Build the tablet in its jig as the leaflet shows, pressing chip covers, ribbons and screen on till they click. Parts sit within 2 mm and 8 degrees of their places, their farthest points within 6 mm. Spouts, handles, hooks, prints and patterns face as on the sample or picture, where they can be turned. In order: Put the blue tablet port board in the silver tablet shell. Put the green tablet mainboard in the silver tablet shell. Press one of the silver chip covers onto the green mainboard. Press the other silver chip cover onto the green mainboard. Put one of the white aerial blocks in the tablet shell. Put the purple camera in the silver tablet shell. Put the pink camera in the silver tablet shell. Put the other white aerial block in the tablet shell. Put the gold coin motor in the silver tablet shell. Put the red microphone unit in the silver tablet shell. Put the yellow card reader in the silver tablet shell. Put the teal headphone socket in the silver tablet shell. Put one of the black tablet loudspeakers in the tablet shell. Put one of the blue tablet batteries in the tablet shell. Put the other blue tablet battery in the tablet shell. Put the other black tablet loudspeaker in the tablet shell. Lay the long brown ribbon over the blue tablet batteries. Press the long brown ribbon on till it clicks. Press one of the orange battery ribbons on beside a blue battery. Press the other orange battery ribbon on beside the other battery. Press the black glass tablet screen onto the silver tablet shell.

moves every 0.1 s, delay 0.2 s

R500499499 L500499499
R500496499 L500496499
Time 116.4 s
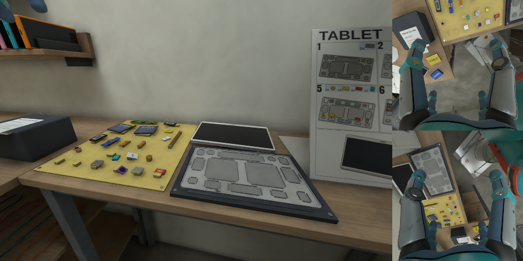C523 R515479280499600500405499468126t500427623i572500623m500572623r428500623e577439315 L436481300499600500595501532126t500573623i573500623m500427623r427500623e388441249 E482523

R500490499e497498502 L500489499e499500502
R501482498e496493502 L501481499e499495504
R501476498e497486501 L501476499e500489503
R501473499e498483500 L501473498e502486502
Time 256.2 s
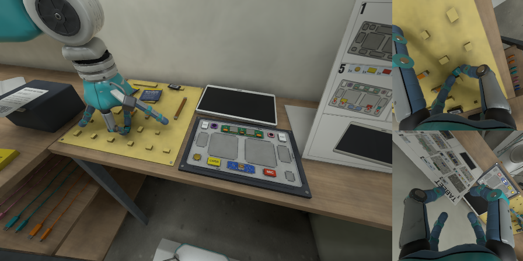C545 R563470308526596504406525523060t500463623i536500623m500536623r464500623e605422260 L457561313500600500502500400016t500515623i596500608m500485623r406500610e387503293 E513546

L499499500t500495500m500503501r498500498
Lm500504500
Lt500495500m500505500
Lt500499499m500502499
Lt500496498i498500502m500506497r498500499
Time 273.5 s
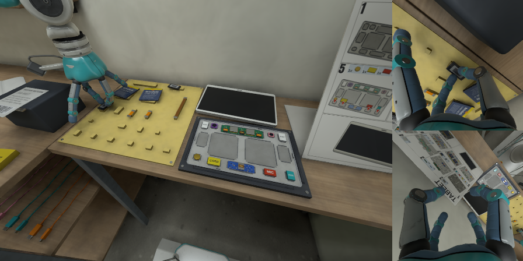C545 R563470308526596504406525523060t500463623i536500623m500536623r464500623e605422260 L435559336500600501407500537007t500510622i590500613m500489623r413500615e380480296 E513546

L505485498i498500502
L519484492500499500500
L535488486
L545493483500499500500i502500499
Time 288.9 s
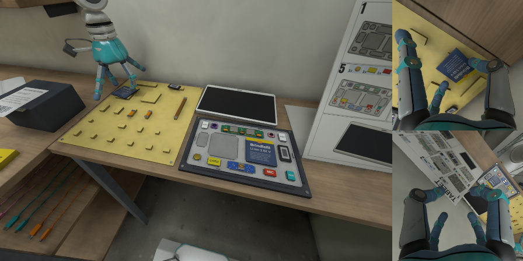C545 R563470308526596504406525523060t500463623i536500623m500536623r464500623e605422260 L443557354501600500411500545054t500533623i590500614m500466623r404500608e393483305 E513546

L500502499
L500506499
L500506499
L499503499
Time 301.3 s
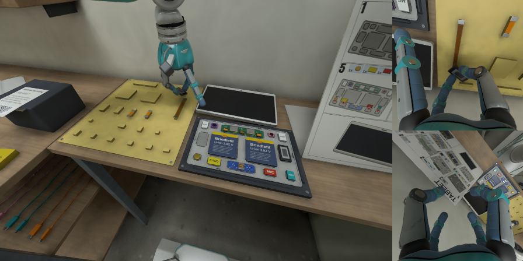C545 R563469308526596504406525523060t500463623i536500623m500536623r464500623e605422260 L489553341504599510422509439011t500512624i591500613m500487624r413500616e419492310 E513546

L509499474498517502500
L509499474498517502500
L509499474499517502500
L509499474499517502500
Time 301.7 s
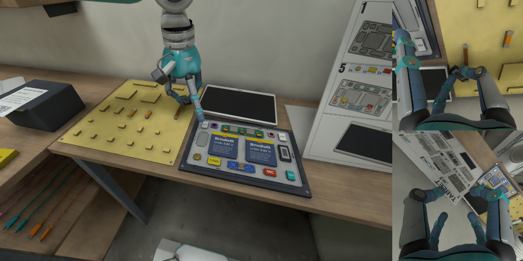C545 R563469308526596504406525523060t500463623i536500623m500536623r464500623e605422260 L493553330503600507408506461011t500512624i591500613m500487624r413500616e420492310 E513546

L509498473498517502500
L508499474498517501500
L509500475499517501500
L509500474499517501500
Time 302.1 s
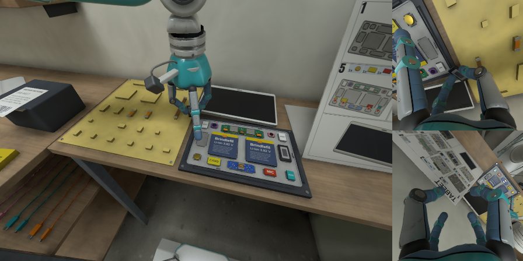C545 R563469308526596504406525523060t500463623i536500623m500536623r464500623e605422260 L496553318502600504401502486011t500512624i591500613m500487624r413500616e423492311 E513546

L508501474498517501500
L508503475498516501500
L506508482499513501500
L504511489499509501500
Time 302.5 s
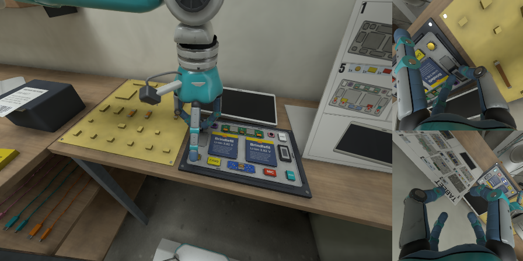C545 R563469308526596504406525523060t500463623i536500623m500536623r464500623e605422260 L500555307501600502401501512011t500512624i591500613m500487624r413500616e427493310 E513546

L502507495499504500500
L500502498
hold
hold
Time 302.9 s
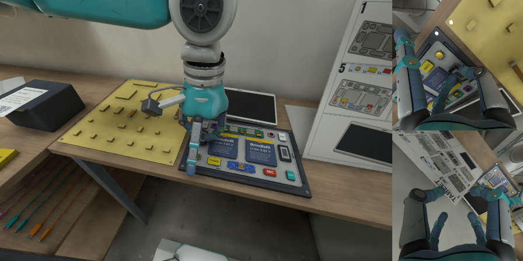C545 R563469308526596504406525523060t500463623i536500623m500536623r464500623e605422260 L502558303500600500403500524011t500512624i591500613m500487624r413500616e430495310 E513546

L499500499501500495500
L498501500502500490500
L498501500502500492500
L499501499
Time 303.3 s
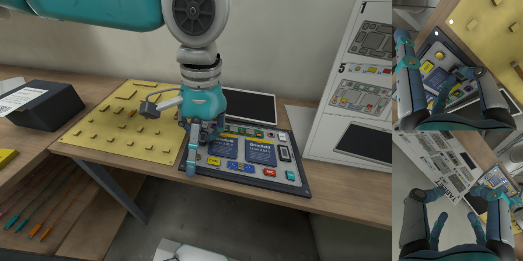C545 R563469308526596504406525523060t500463623i536500623m500536623r464500623e605422260 L502559303505600501403505524011t500512624i591500613m500487624r413500616e429496309 E513546

hold
hold
hold
L499499500500500498500t500496498m500507497
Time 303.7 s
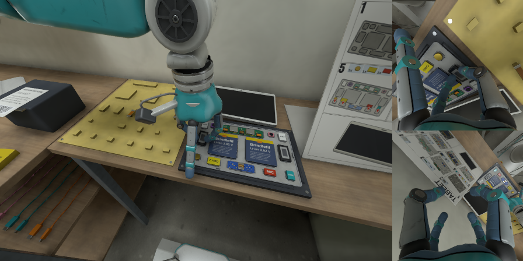C545 R563469308526596504406525523060t500463623i536500623m500536623r464500623e605422260 L502559303510599502403510524011t500511624i591500613m500487624r413500616e424497309 E513546

L499498500500500496500
L499499500500500496500t500497499
hold
L500499499t500498501i506500495m500501502r490500493
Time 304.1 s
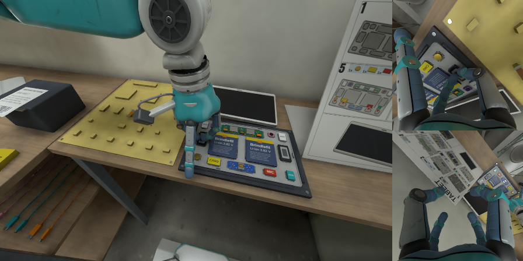C545 R563469308526596504406525523060t500463623i536500623m500536623r464500623e605422260 L501559303514599502404513524001t500508622i591500613m500493621r413500616e423498308 E513546

Lt500498501
L500499499t500502501m500502502
Lt500501500m500501500
Lt500497498i499500500m500505497r501500501
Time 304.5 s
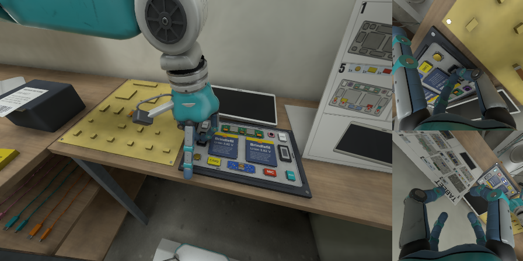C545 R563469308526596504406525523060t500463623i536500623m500536623r464500623e605422260 L501559303515599502404514524000t500506623i595500610m500494623r406500610e422498308 E513546

L500499499501500500500i497500502r505500504
L500498500501500499500i496500503
L501499500501500499500i496500504r505500504
Lr505500503
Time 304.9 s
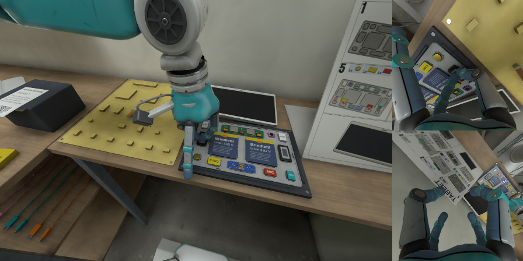C545 R563469308526596504406525523060t500463623i536500623m500536623r464500623e605422260 L501559303515599503404514524000t500506622i594500610m500496622r407500611e422498308 E513546

Li495500504r504500503
L500499499i498500501r503500502
hold
Li499500500r501500501
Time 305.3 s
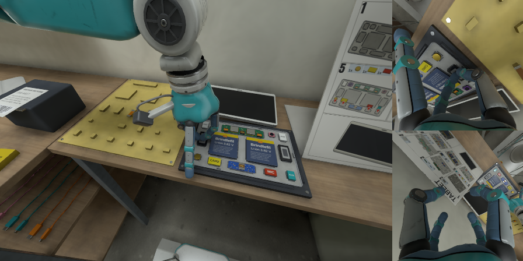C545 R563469308526596504406525523060t500463623i536500623m500536623r464500623e605422260 L501559303516599504404514524000t500506622i589500614m500496622r412500615e422498308 E513546

Li498500502
L500499499499500500500
L500498500
L500498500499500499500i501500499
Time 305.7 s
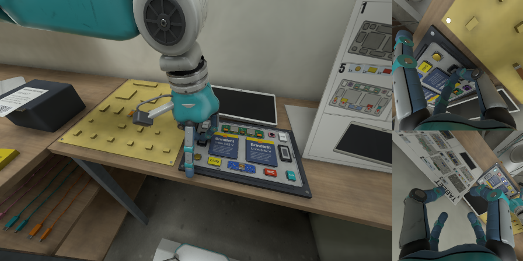C545 R563469308526596504406525523060t500463623i536500623m500536623r464500623e605422260 L501559303516599503404514524000t500506622i589500615m500496622r413500616e422498308 E513546

L500499499i503500498
L500500499
hold
hold
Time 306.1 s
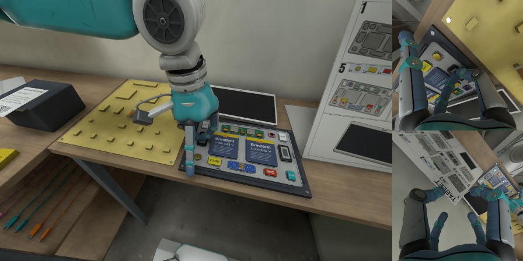C545 R563469308526596504406525523060t500463623i536500623m500536623r464500623e605422260 L501559303516599502404515524000t500506622i588500616m500496622r413500616e421498308 E513546

Lt500497499
Lt500500499i502500498m500500499r498500498
Lt500505500i503500497m500494500r493500495
Lt500508501i506500495m500490501r491500493
L500499499t500508501i508500493r492500494
Lt500506501i507500494m500493501
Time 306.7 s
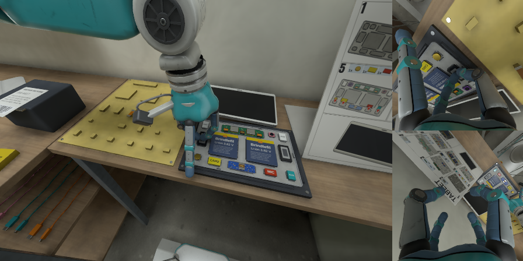C545 R563469308526596504406525523060t500463623i536500623m500536623r464500623e605422260 L502560303516599502404515524000t500507622i589500614m500495622r412500615e421498308 E513546

Lt500506501i503500497
Li502500498
Lt500506502
Li503500497
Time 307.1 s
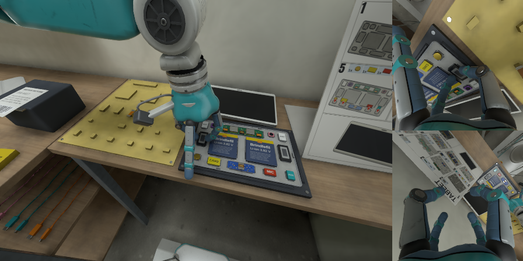C545 R563469308526596504406525523060t500463623i536500623m500536623r464500623e605422260 L502559303517599502404516524014t500513622i595500610m500485623r404500609e421498308 E513546

Lt500506503
hold
Lt500506503
L499499500
L499492500t500507503
L499486500
L500489499500500500500t500502501
L500495499t500497499
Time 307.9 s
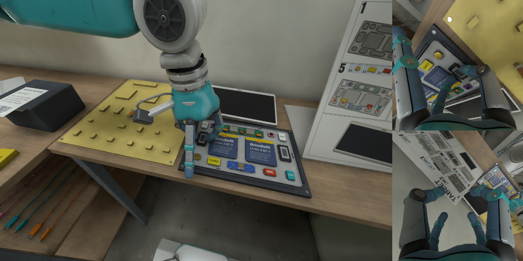C545 R563469308526596504406525523060t500463623i536500623m500536623r464500623e605422260 L502558303516599502404515524019t500517624i594500610m500485623r404500609e421498308 E513546

Lt500495498
hold
hold
Lt500508503m500492503
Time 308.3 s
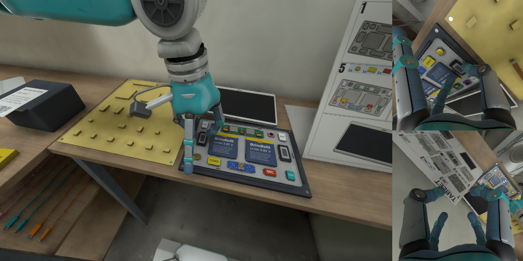C545 R563469308526596504406525523060t500463623i536500623m500536623r464500623e605422260 L502556303516599502404515524019t500517624i594500610m500485623r404500609e421496309 E513546

Lt500527506m500473506
Lt500543503m500454503
Lt500545498m500451498
Lt500535494m500464494
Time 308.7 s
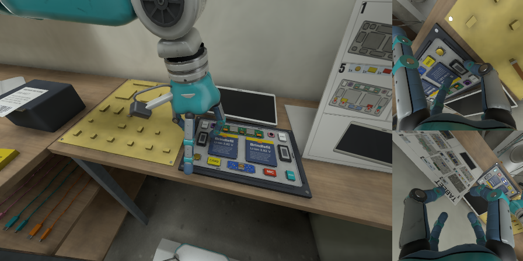C545 R563469308526596504406525523060t500463623i536500623m500536623r464500623e605422260 L502556303516599502404515524047t500531628i594500610m500471628r404500609e421496309 E513546

Lt500519495
Lm500492497
hold
hold
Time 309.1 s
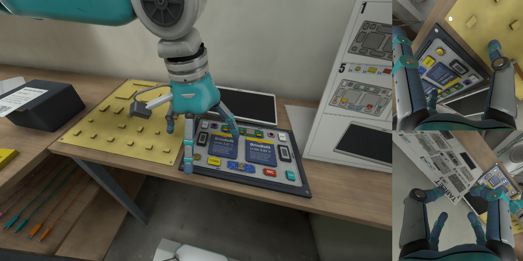C545 R563469308526596504406525523060t500463623i536500623m500536623r464500623e605422260 L502556303516599502404515524126t500572623i595500610m500429624r404500609e421496309 E513546

L499499502t500495500i502500498m500504500
L497499504500500501500t500487500m500512500
L497499505t500487500m500512500
L497499506500500501500t500489500m500511500
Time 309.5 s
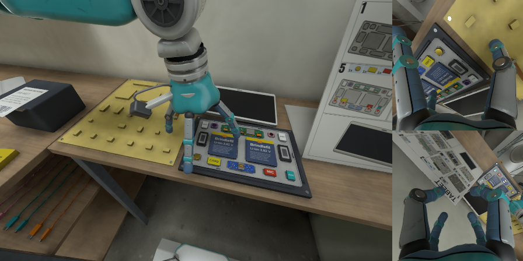C545 R563469308526596504406525523060t500463623i536500623m500536623r464500623e605422260 L501556304516599502404515524126t500570623i595500610m500430623r404500609e421496309 E513546

L497499506500500501500t500493500i502500498m500511500
L497499506t500495500m500511500
L497499505500500501500t500496500m500511500
L497499505t500495500m500511500
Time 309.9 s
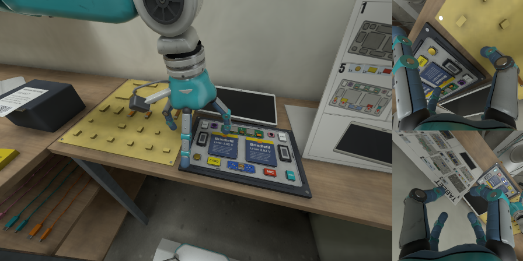C545 R563469308526596504406525523060t500463623i536500623m500536623r464500623e605422260 L500556307514599502404514524099t500556623i594500610m500445624r404500609e420495309 E513546

L497499505500500501500t500493500m500511496
L497499505t500492500m500512493
L497499505500500501500t500492500m500512490
L497499505t500492498m500512491
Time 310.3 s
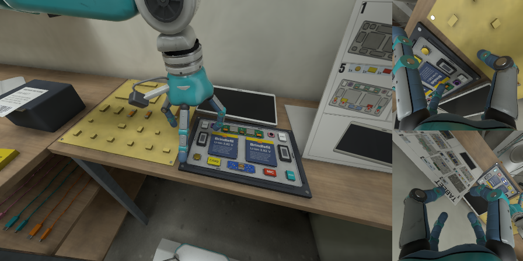C545 R563469308526596504406525523060t500463623i536500623m500536623r464500623e605422260 L499556309513599502404512524078t500550623i594500611m500458622r404500609e420495309 E513546

L497499505500500501500t500492496m500511494
L497499505t500490492m500511497
L497499505500500501500t500489490m500510499
L498499505t500489492m500513500
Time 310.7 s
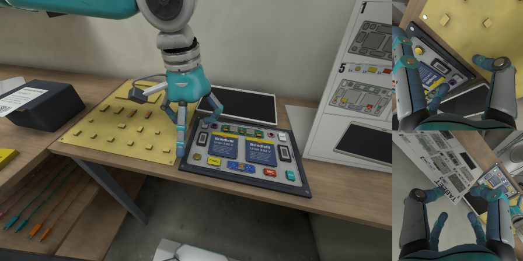C545 R563469308526596504406525523060t500463623i536500623m500536623r464500623e605422260 L497556312512599501403511524054t500540621i594500611m500472612r404500609e419494310 E513546

L498499506500500501500t500491495m500506499
L497499506t500494498m500506499
L497498505501500501500t500495499m500504499
L497498505t500495500
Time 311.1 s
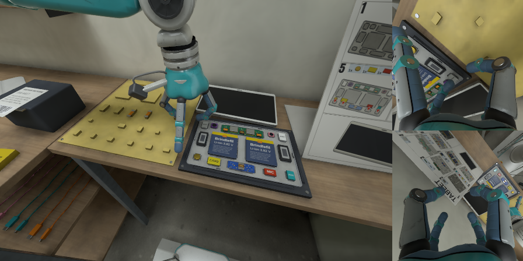C545 R563469308526596504406525523060t500463623i536500623m500536623r464500623e605422260 L496556315510599501403510524030t500527611i594500611m500483611r404500609e419493310 E513546

L497499505500500501500t500493500
L497499505
L497499505500500501500t500495500
L497499505500500501500t500496500
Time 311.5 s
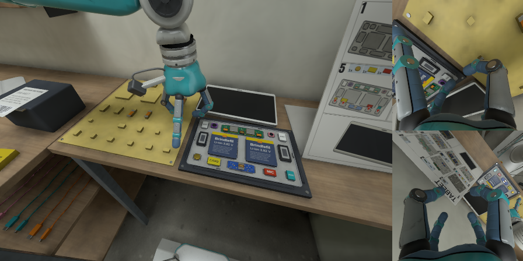C545 R563469308526596504406525523060t500463623i536500623m500536623r464500623e605422260 L495556317509600501403508524020t500520611i594500611m500486611r404500609e419493310 E513546

L497499505500500501500t500496500
L497499505500500501500t500499499i502500498m500503499
L497499505500500501500t500497498i500500499m500506497r502500502
L497499505500500501500t500499499i502500498m500501499r501500500
